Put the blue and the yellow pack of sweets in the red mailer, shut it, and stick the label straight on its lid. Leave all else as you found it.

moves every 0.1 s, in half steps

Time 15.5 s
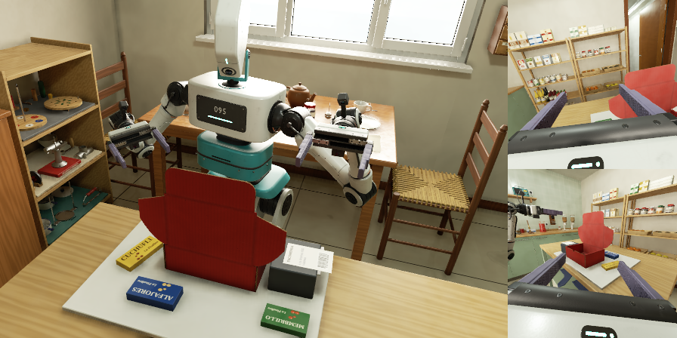C529 R427643513553507416416516448128e392690625 L547605437465507407406503535128e596668519

hold
R500496500 L500496500
R500486500e500486500 L500486500e500486500
R500472500e501470502 L500472500e498472501
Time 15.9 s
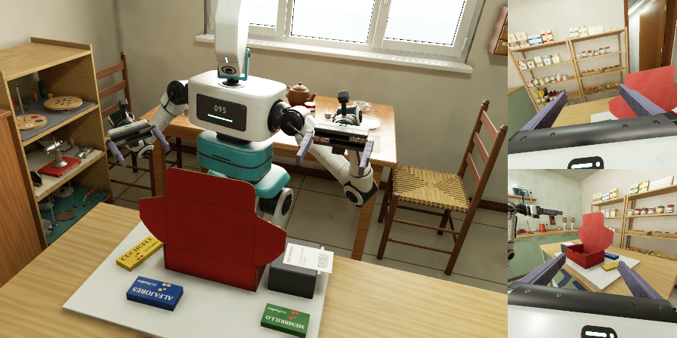C529 R427641512553507416416516448128e391689624 L547602437465507407406503535128e596667519

R500460500e501460502 L500460500e500460500
R500452500e495456496 L500452500e503450498
R500448500e494454495 L500448500e504448495
R500454500e498456497 L500454500e501454497
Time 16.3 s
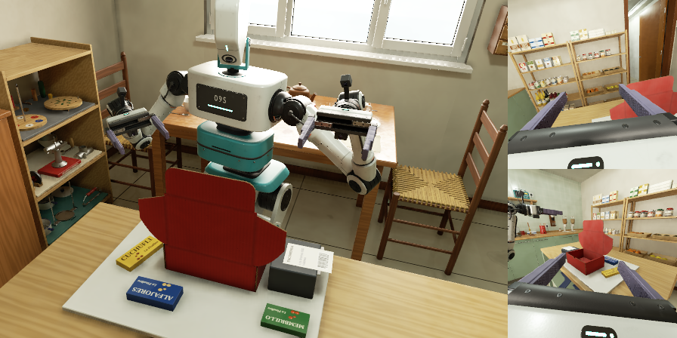C529 R427630513553507416416516448128e391679624 L547592437465507407406503535128e596657518

R500460500e501460502 L500460500e498460501
R500458500e500460500 L500458500e500458500
R500456500e499458498 L500458500e500458500
R500460500e500460500 L500460500e498460501
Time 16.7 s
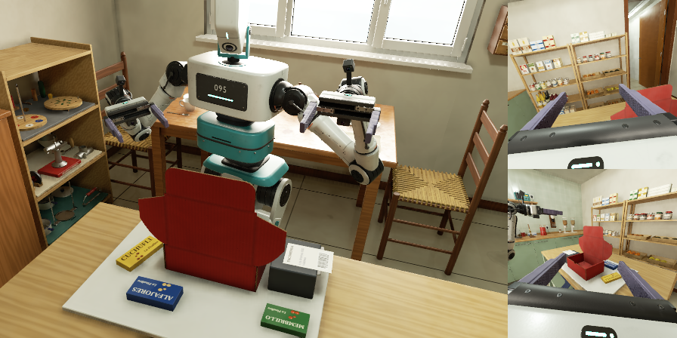C529 R427621513553507416416516448128e390670623 L547583437465507407406503535128e596647518

R500460500e501460502 L500460500e500462500
R500460500e501460502 L500460500e498462501
R500460500e501460502 L500460500e501460502
R500462500e501460502 L500462500e499462503
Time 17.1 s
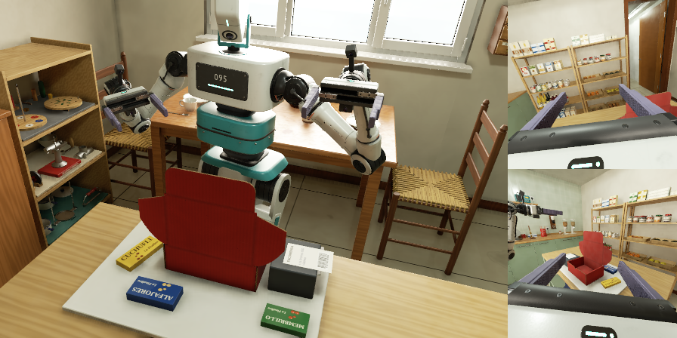C529 R427612513553507416416516448128e391661624 L547574437465507407406503535128e596638518

R500468500e506464505 L500470500e496470505
R500482500e509474506 L500482500e495482506
hold
hold
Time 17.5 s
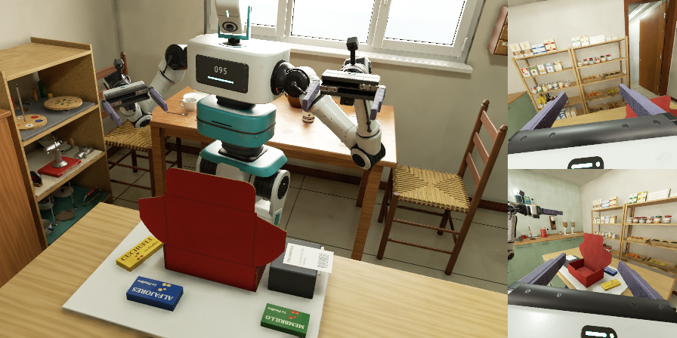C529 R427609513553507416416516448128e392655625 L547571437465507407406503535128e595634519

hold
hold
hold
B502500503
B507500514
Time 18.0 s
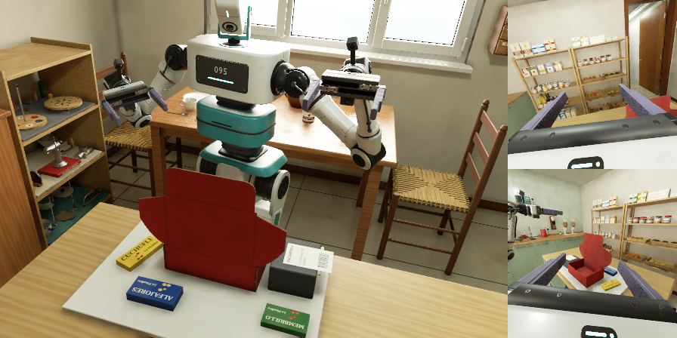C529 R427609512554507416416516448128e392656624 L547571437465507406406503535128e596634519

B515500529
L502502499 B524501545
R502502496 B530502557
L502502496 B534502565
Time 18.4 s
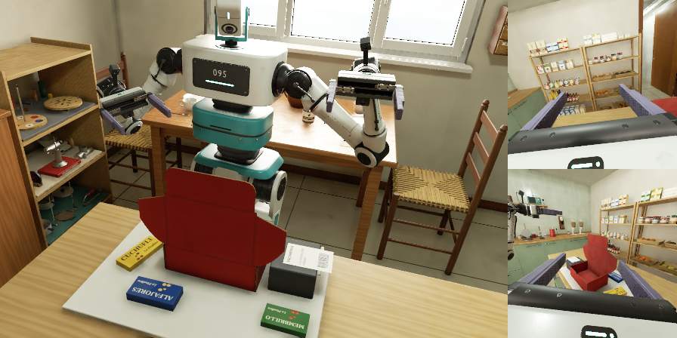C529 R434609496564507423423516438128e385656602 L563571437477507403403503523128e601634524

B536502568
R500498500 B535502567
L500500500 B532502562
B527502553
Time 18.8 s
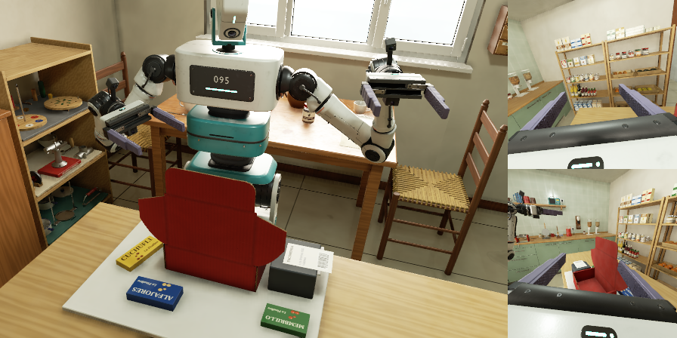C529 R450609471578507438437516424128e381656566 L588571439497507400400503503128e607634533

B521501541
B513500525
R497500502 L498498501 B505500510
L496498501
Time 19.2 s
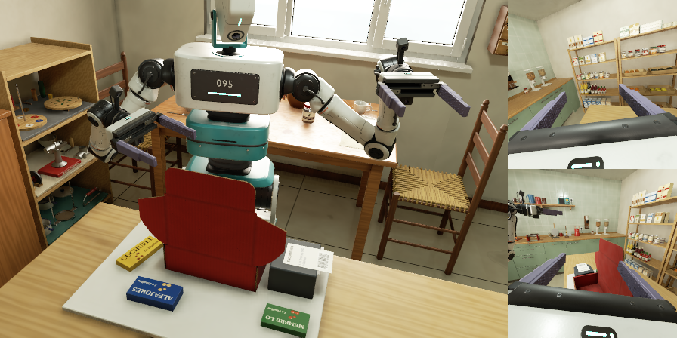C529 R459609462583507445444516419128e381656550 L599571442506507400400503495128e610634537

L498498501
hold
hold
R469524480505494514494
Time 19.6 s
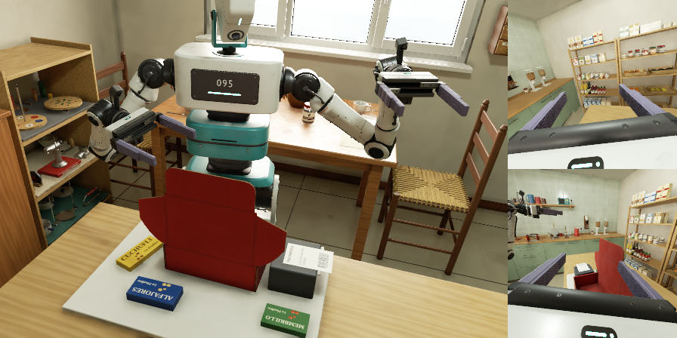C529 R458609463583507444444516419128e381656551 L598571442506507400400503495128e610634537

R437546461508490526488
R423552451509488530500
R424552450510488532482
R429554447510488532500
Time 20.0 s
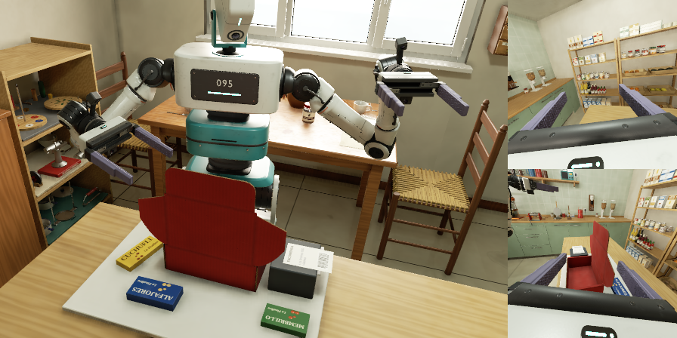C529 R443620453584528453449510415113e372646543 L598571442506507400400503495128e610634537

R434556443510488532489
R440556437510490532500
R446556433510490532491e508458427
R457560428510490532500
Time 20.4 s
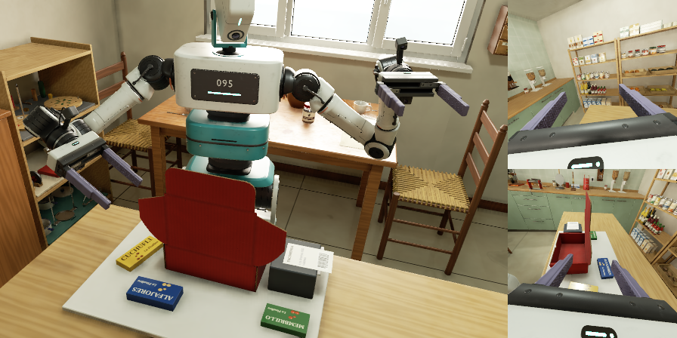C529 R430632439579550464456505411093e371636529 L598571442506507400400503494128e610634537

R469562424510490532491
R485564423508490533500
R504568424508490533500
R524570432508490533500
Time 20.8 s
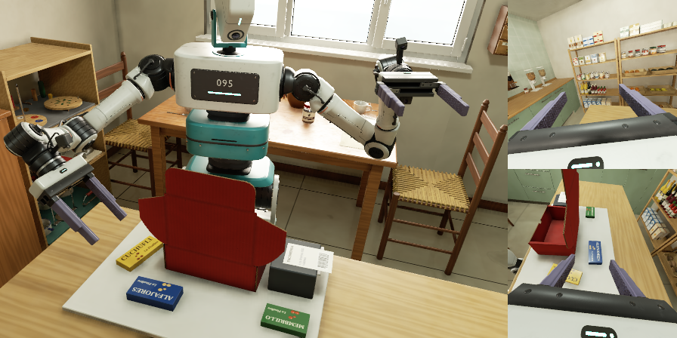C529 R426644425569567473462502407084e379626510 L598571442506507400400503494128e610634537

R541570443508492533500
R557568456507492531500
R568566468506492530497
R575566482507492527500
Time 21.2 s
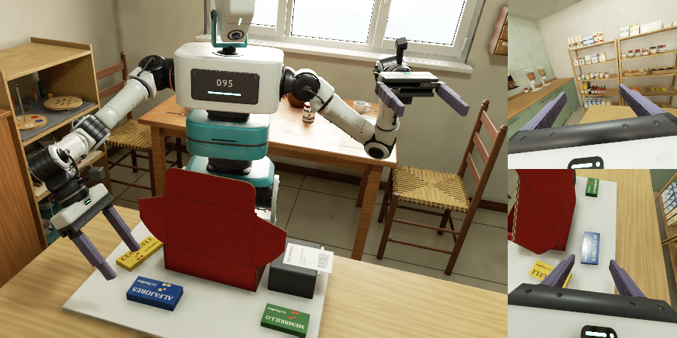C529 R438661413551584485471500404084e395619497 L598571442506507400400503494128e610634537

R572560491506492523500
R545536498502496513500
R514512500
R500502500500500500500
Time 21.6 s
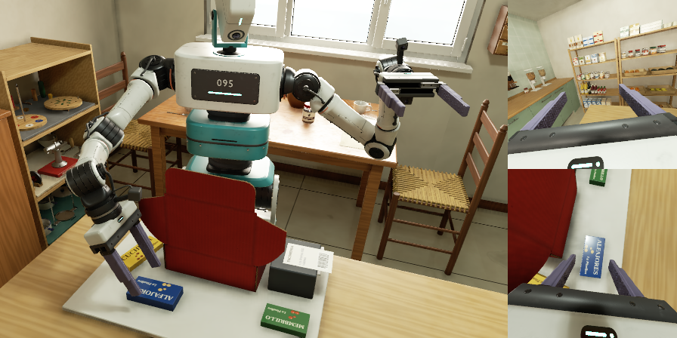C529 R448669412542590489474500403081e404618493 L598571442506507400400503494128e610634537

hold
hold
hold
R498500501
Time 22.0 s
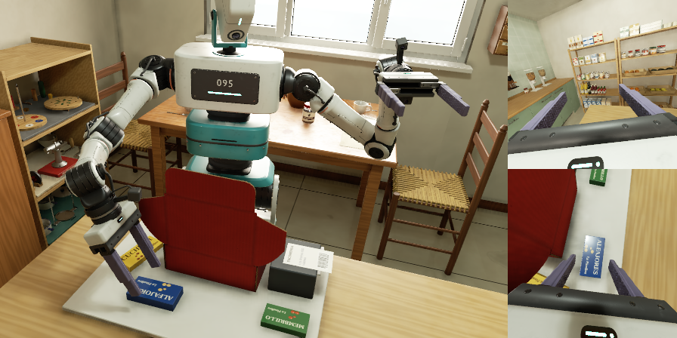C529 R448669412542590489474500403081e404618493 L598571442506507400400503494128e610634537

hold
hold
R514528495
R523552491
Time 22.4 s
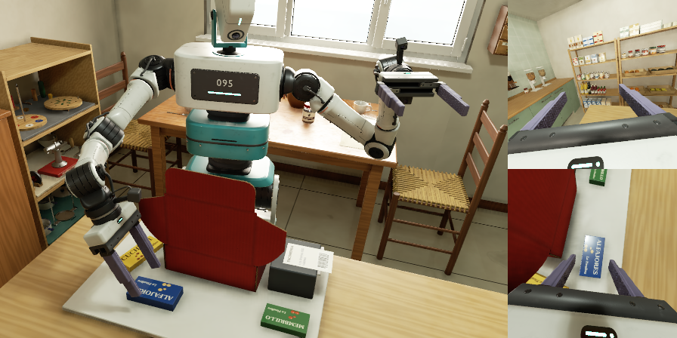C529 R449671412542590489474500403081e405618493 L598571442506507400400503495128e610634537

R522548492
R514526495
R506512498
hold
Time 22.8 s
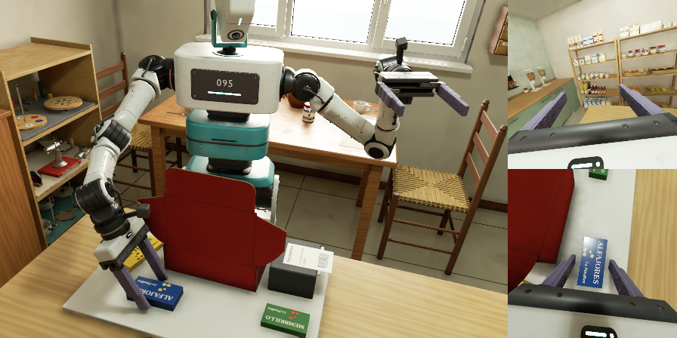C529 R452678411542590489474500403081e409620492 L598571442506507400400503494128e610634537

hold
R500500500500500500468
hold
hold
hold
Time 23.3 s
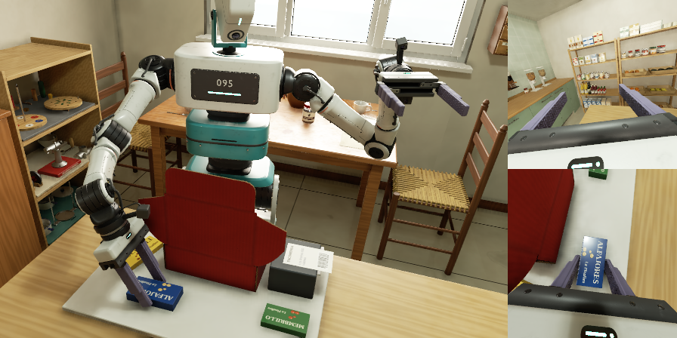C529 R452678411542590489474500403058e409620492 L598571442506507400400503494128e610634537

hold
hold
hold
R500500500500500500490
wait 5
R502456499
R500420500e491480497
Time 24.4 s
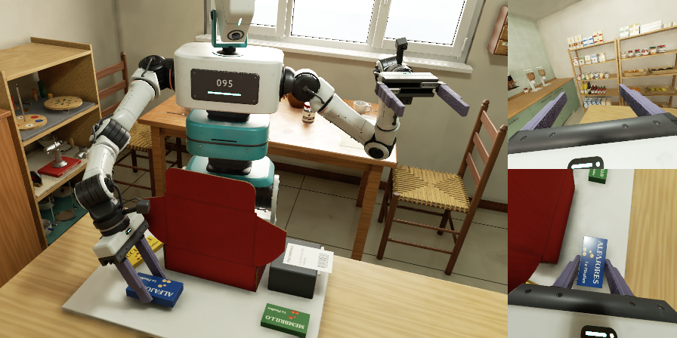C529 R452672411542590489474500403057e408619492 L598571442506507400400503495128e610634537

R500436500
R501480502500500500500
hold
hold
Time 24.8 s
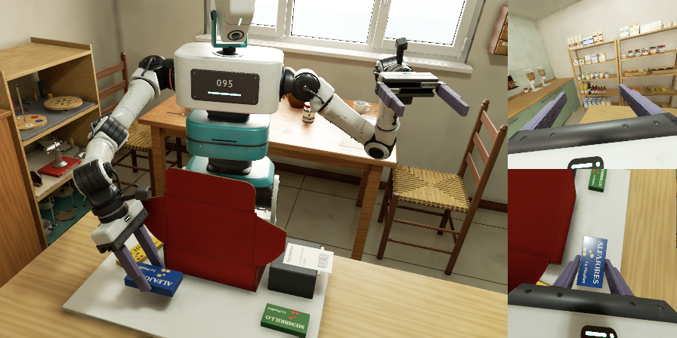C529 R452667411542590489474500403057e408617492 L598571442506507400400503495128e610634537

R462476495500516500500
R425456491500532500500
R409456502499536498500
R413470522500536500500
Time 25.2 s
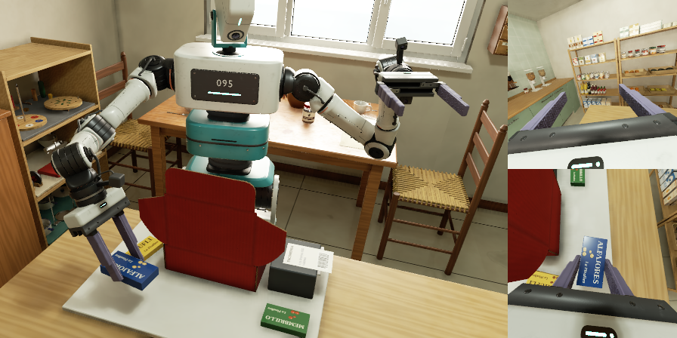C529 R437660411539590479454499411057e398617495 L598571442506507400400503495128e610634537

R421484547502536499500
R431492569502536499500
R442494584502534499500
R452492592502532499500e432532581
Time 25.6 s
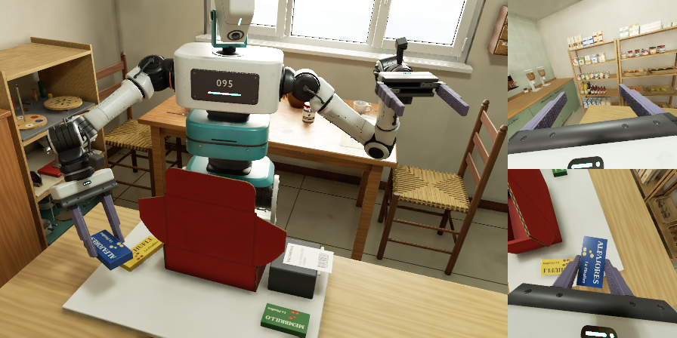C529 R422657426532590469431499427057e379625510 L598571442506507400400503495128e610634537

R465490597502532499500e442528581
R482486600502532499500
R502482598503532501500
R525478592503532501500
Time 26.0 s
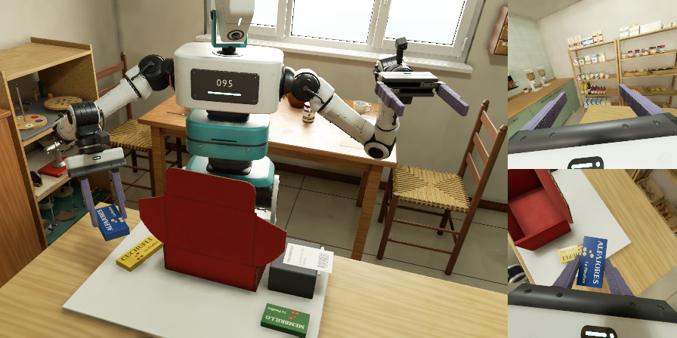C529 R420654448523590462415499447057e367629527 L598571442506507400400503495128e610634537

R554476577502532499500
R575474560502530499500e518500470
R590476542502526499500e527480440
R600478528502524499500e536464422
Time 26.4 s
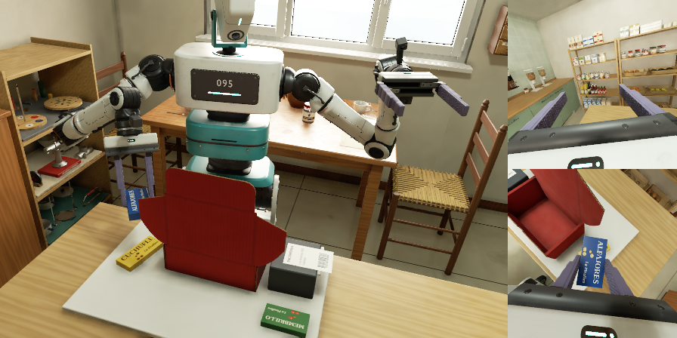C529 R436649460514590458406499467057e369628522 L598571442506507400400503494128e610634537

R604484513502522499500e554458409
R605490500501522497500e565452408
R604498491501524497500e572446414
R602502483501524497500e582442421
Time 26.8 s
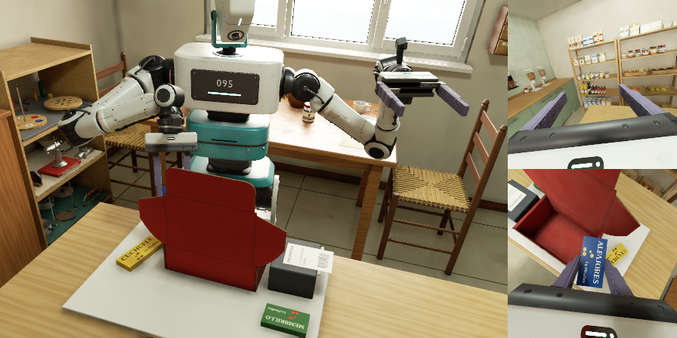C529 R458647460506590457401499484057e383617503 L598571442506507400400503494128e610634537

R601506474501522497500e586434431
R599508468501522497500e588432441
R598510462499520498500e596446453
R593512455499518498500
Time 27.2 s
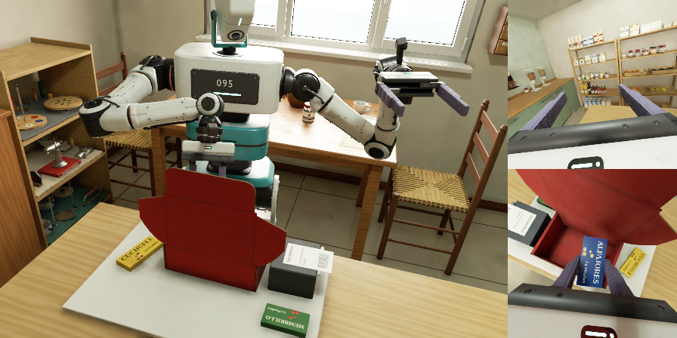C529 R480650452499590456400499501057e404604489 L598571442506507400400503494128e610634537

R591516449499514498500
R586522445499510498500
R569544452499506498500
R547570463
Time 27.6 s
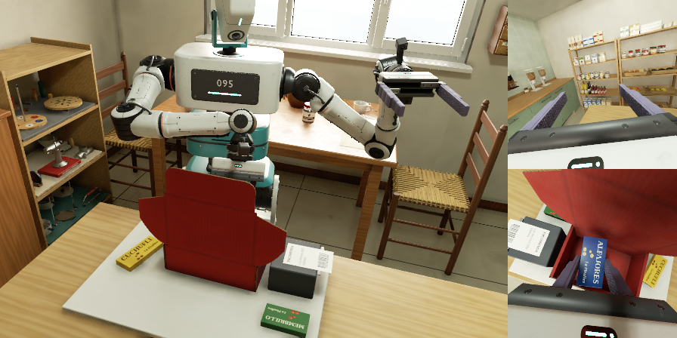C529 R496657442495590457400498508057e425604486 L598571442506507400400503494128e610634537

R524592478
R507598493
R503578501
R501552502501500497513
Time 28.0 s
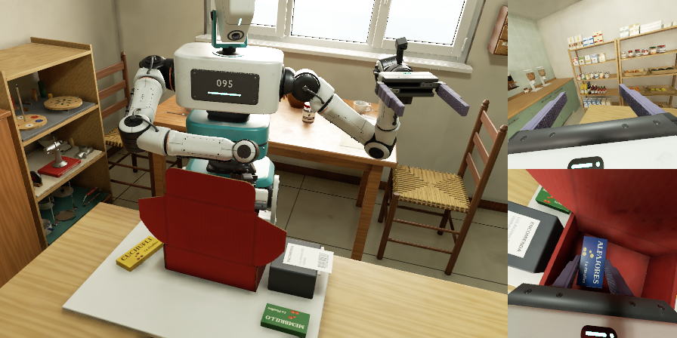C529 R498675440496590456400499508057e428613488 L598571442506507400400503494128e610634537

R500528500
R498512501
R498504501
hold
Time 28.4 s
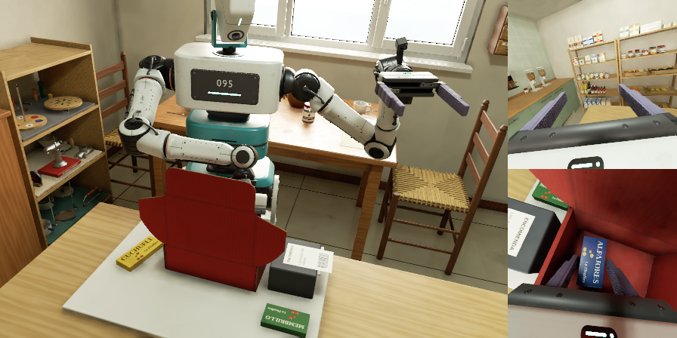C529 R498678440496590456400500508070e428615489 L598571442506507400400503495128e610634537

hold
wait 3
R500456500
R498414501
R483406504500502500500
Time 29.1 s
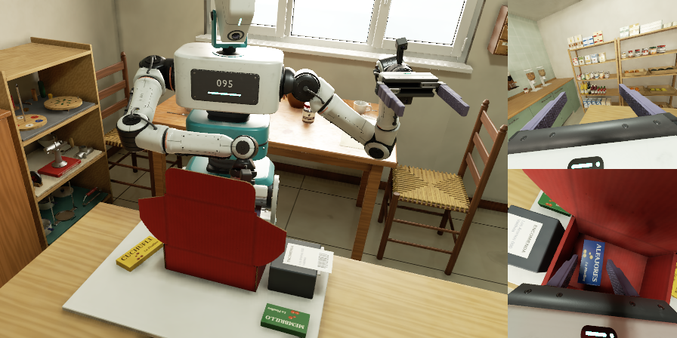C529 R498668440497590456400500508070e427611488 L598571442506507400400503495128e610634537

R462422509502506499500
R433446515502508499500
R409466519503510501500
R398476522504514499500
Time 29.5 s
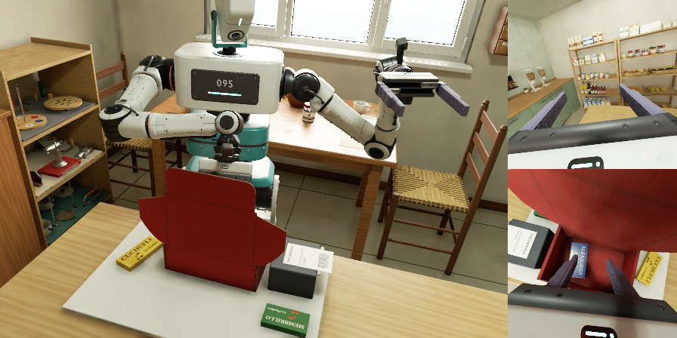C529 R484656443495590457401501513070e415605487 L598571442506507400400503495128e610634537

R398480522503516498503
R398484522503516498500
R397490523504518499500e416490529
R394498522506520498500e417490535
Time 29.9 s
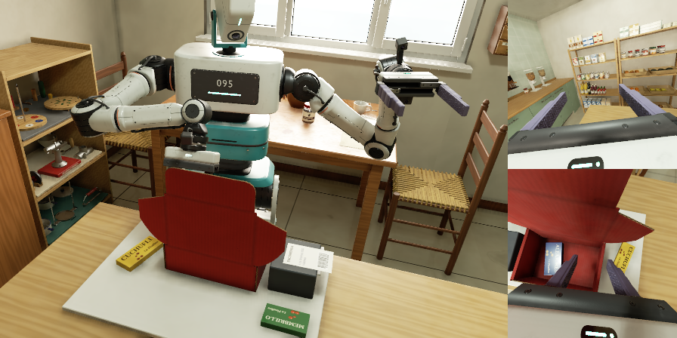C529 R462652448492591460403503525073e396604493 L598571442506507400400503495128e610634537

R394506520506524498500
R401526512508528497500
R414548506507532495500
R440574498505528497500
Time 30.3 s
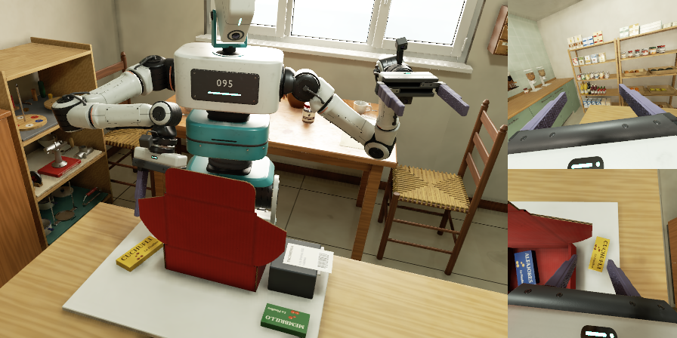C529 R443655450488593465409504541073e381607501 L598571442506507400400503495128e610634537

R467586491504520499500
R487558492503510501500
R498520497500504500500
hold
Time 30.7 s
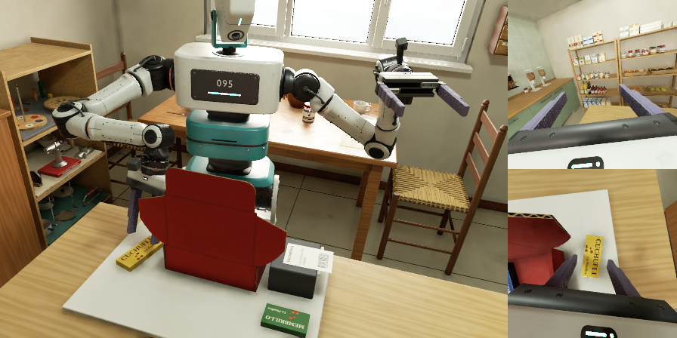C529 R437669449485594469415504553073e380612504 L598571442506507400400503495128e610634537

hold
R498528490
R494552480
R493550483
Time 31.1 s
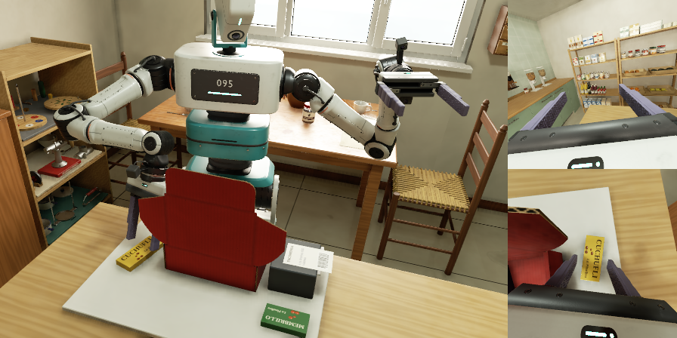C529 R436673448485594469415504553073e380614504 L598571442506507400400503494128e610634537

R496530491
R498514497
hold
hold
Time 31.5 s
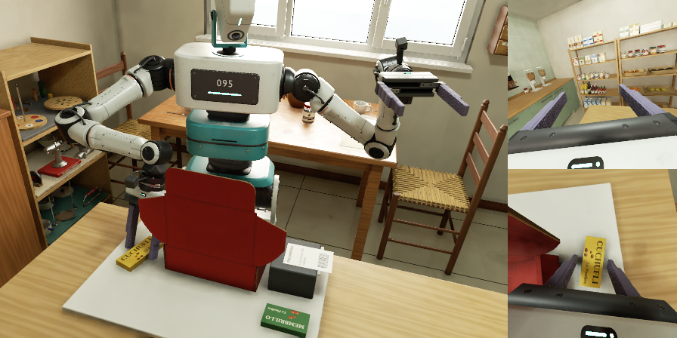C529 R435679446485594469415504553073e380616505 L598571442506507400400503494128e610634537

R500498500500500500468
hold
R500500500
hold
hold
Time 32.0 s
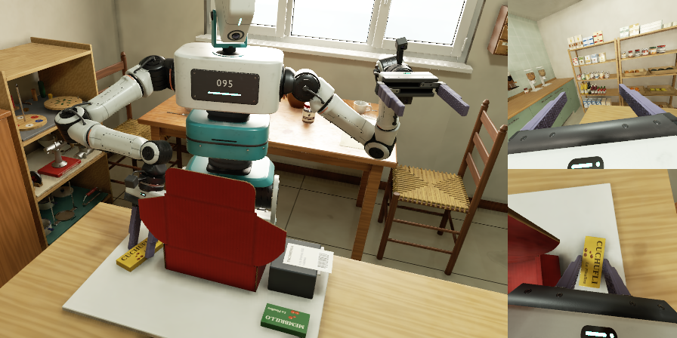C529 R435679446485594469415504553050e380616505 L598571442506507400400503495128e610634537

hold
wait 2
R500458500
R500420500500500500490
R502436499
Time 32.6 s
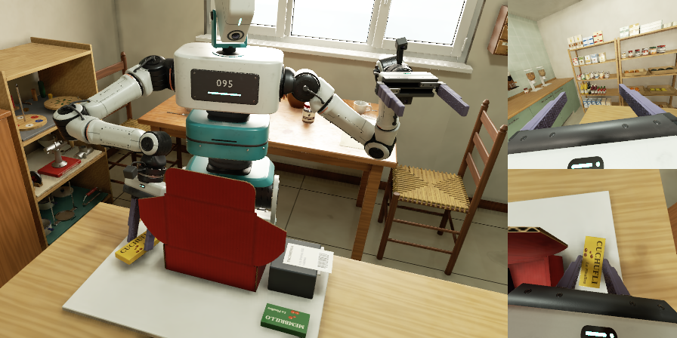C529 R435670446485594469415504553049e380613504 L598571442506507400400503494128e610634537

hold
hold
R500500500
hold
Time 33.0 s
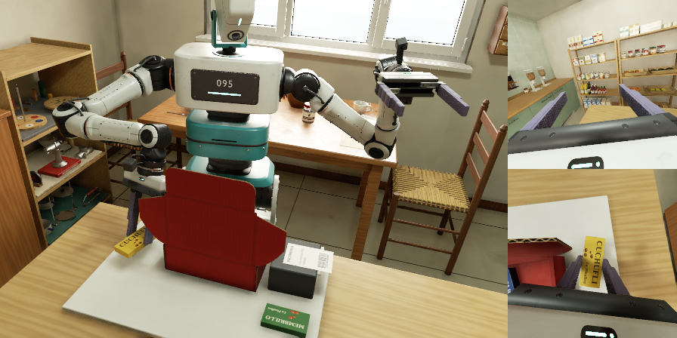C529 R435667446485594469415504553048e380611503 L598571442506507400400503495128e610634537

hold
hold
R517478532500496500500 L505532475511504502500
R537454564500492500500e501482494 L509562450521510502500
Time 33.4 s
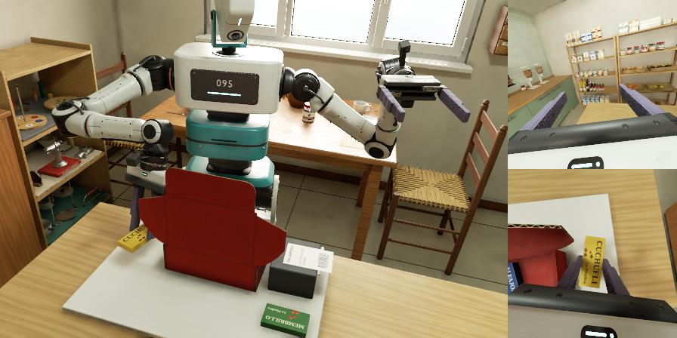C529 R438664450486594468414505551048e380611503 L599575438503513401400503497128e610634537

R556442566500490500500e514462481 L503574442526514502500
R569442550502488499500e530436467 L491572445524516500500
R580452520503486501500e548432457 L478568447525518497500
R591464491503484501500 L469562451524520496492
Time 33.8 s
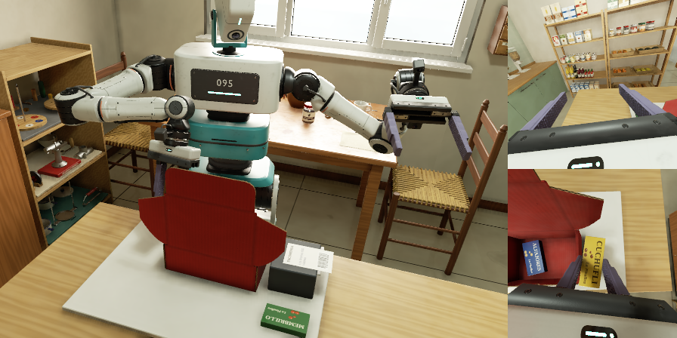C529 R453653458489594467410504543048e386600497 L596590426491531405401503510128e613629536

R593484465502482499500 L461554454521522495500
R588506451499480498500 L453550460519524496484
R578530451497476499500 L444542465518524495500
R566544459497470499500 L442538469517526493475
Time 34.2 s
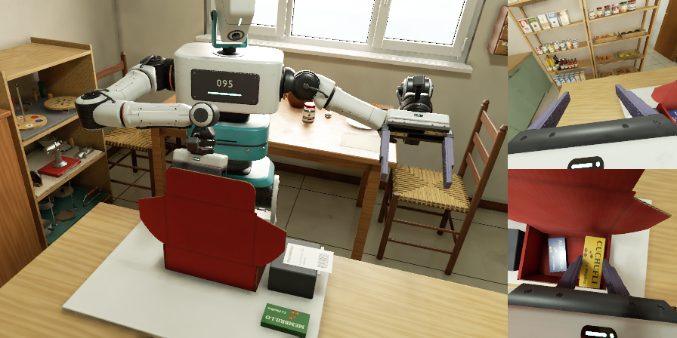C529 R472656449494594467404503528048e402599490 L585601417477546414404504528103e617618533

R544542472499466498500 L441534475514526493500
R523540487499466498500 L441530478513526491492
R508562494499478498500 L438524480513526491500
R502586499499492498500 L434520482512528489493
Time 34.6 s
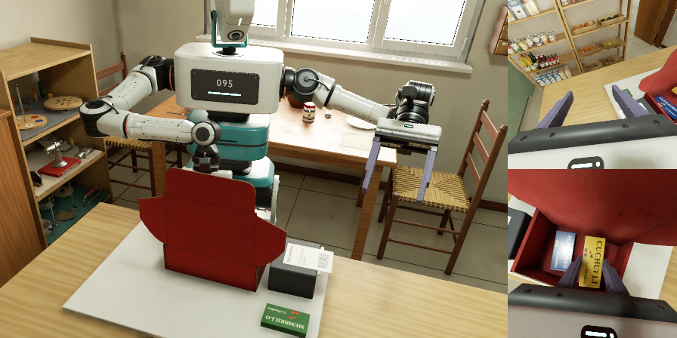C529 R477668446501594466400504508048e404604490 L573608413464556425412506547088e616611524

R500578500 L433520488510528490500
R500550500500500500514 L435518491509528489492
R501524502 L438514494509528489500
R501512502 L443512495509526489500
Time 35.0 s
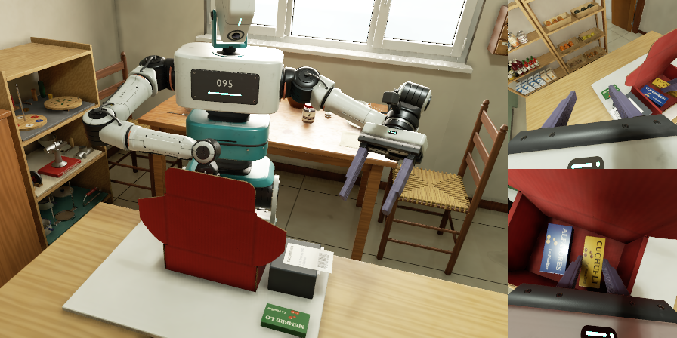C529 R477678446501594466400504508059e404610491 L559611411455565439424508565080e609613510

L464506498504516492500
L487502499
hold
hold
